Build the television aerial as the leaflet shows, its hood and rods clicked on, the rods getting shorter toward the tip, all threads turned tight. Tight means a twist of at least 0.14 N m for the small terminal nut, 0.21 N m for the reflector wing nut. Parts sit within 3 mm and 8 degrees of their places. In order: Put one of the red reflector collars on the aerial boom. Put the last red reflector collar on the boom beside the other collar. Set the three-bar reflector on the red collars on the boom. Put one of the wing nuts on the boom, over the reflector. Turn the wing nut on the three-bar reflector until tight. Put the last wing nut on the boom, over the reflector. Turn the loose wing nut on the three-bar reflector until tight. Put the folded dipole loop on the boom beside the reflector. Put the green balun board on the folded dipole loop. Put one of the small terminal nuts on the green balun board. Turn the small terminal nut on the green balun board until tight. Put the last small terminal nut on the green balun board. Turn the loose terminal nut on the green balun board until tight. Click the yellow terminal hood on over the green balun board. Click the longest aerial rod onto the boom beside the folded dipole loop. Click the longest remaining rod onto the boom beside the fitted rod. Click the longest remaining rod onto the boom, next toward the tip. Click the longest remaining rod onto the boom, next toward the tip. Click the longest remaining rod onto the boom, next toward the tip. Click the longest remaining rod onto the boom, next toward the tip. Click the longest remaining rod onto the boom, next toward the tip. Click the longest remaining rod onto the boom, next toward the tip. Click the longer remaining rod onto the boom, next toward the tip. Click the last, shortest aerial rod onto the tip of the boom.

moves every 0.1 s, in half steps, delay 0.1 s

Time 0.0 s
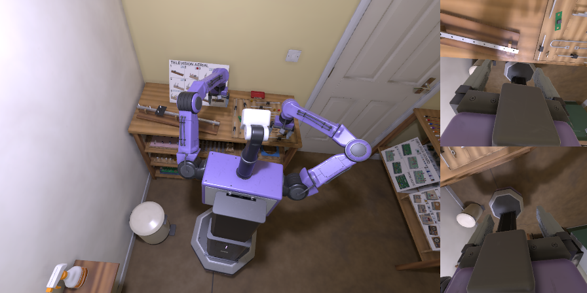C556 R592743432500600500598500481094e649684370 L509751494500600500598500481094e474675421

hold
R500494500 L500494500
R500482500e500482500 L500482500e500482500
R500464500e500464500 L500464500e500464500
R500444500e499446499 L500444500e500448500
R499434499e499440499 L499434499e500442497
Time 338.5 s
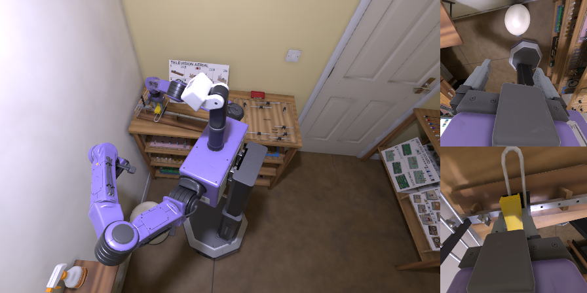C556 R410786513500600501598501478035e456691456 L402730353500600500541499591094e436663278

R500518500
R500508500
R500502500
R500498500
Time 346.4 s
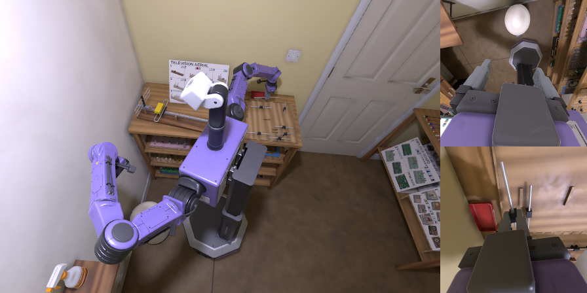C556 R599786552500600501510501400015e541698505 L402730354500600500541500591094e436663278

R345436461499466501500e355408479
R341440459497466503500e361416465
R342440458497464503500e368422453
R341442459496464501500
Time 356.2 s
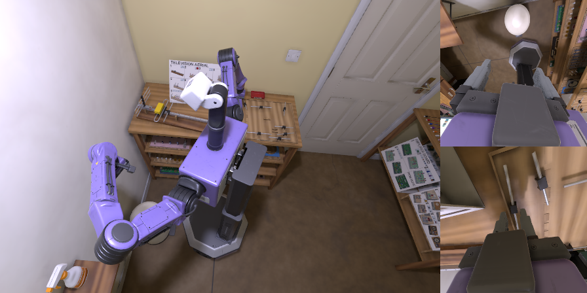C556 R545794538500600500599500487029e517671497 L402730354500600500541500591094e436663278

hold
hold
hold
R500508500
R501520499
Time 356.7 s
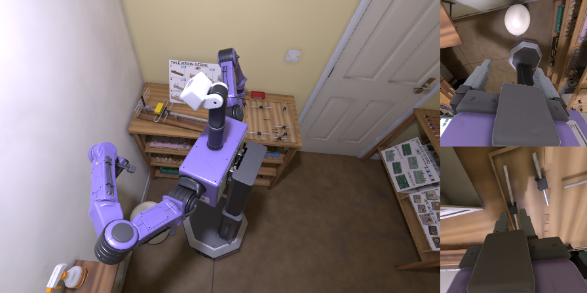C556 R545794539500600500599500487029e517672497 L402730354500600500541500591094e436663278

R501532499
R500538500
R500536500
R501528501
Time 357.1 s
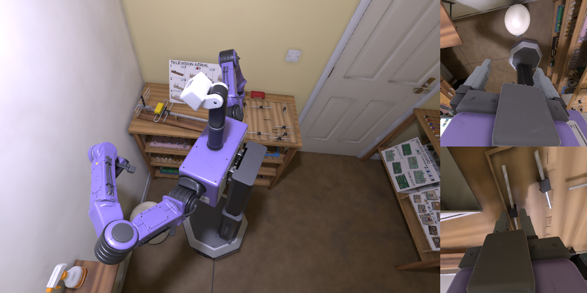C556 R545799538500600500599500487029e518674499 L402730354500600500541500591094e436663278

R500520500
R500512500
hold
hold
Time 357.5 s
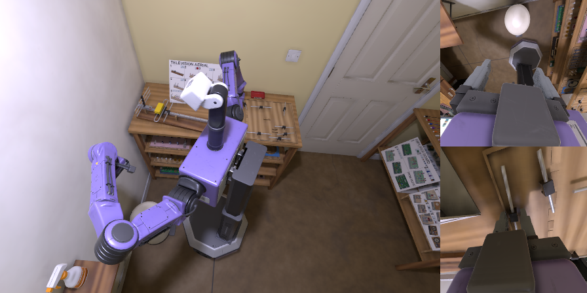C556 R545802538500600500599500487029e520677500 L402730354500600500541500591094e436663278

hold
R500500500500498500471
hold
hold
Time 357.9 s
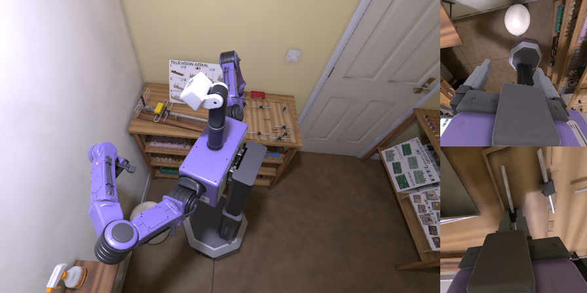C556 R545803538500600500599500488015e520677501 L402730354500600500541500591094e436663278

hold
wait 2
R500470500
R500440500e476460478
R500404500
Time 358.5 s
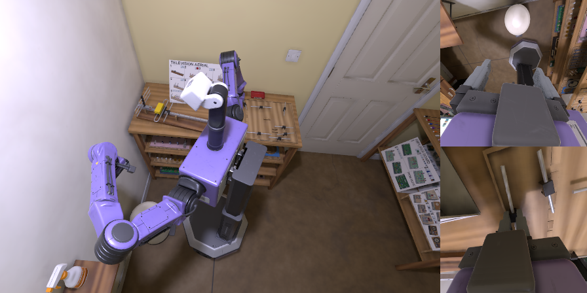C556 R545799539500600500599500488015e519675499 L402730354500600500541500591094e436663278

R499380499
R497366497
R494362497
R487372496
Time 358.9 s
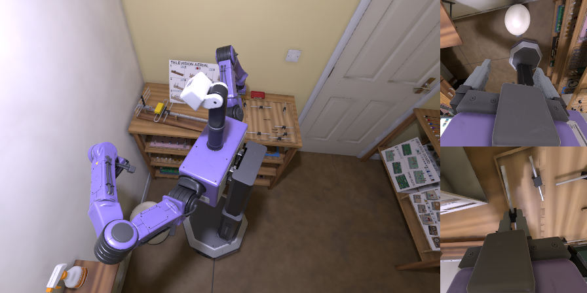C556 R545780538500600501599500488015e513663491 L402730354500600500541500591094e436663278

R479390493500502500500
R466422491
R452452485
R423474478497502500500e444484459
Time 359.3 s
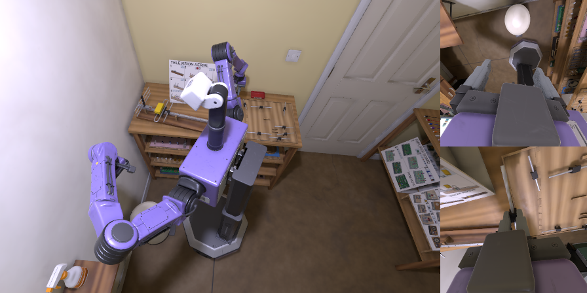C556 R540765537500600501599500487015e508655482 L402730354500600500541500591094e436663278

R390488470497504500500
R359496461
R340504455500504500500
R332508451500504500500
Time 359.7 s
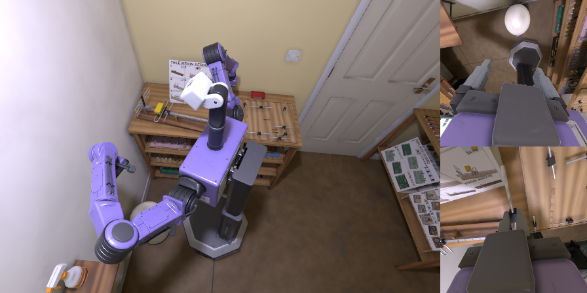C556 R521764532501600500599500485015e496653474 L402730354500600500541500591094e436663278

R330510451
R330512451499504501500e422510431
R328512452499504501500e425516431
R328512452499506501500e429520432
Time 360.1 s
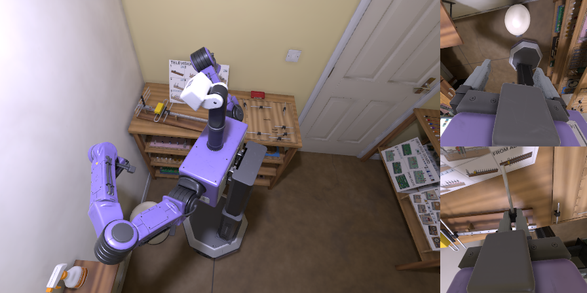C556 R494766524501600500599499483015e483654463 L402730354500600500541500591094e436663278

R327512450e436524434
R327510450500504503500e442528437
R327510450500504503500
R327512450500504503500
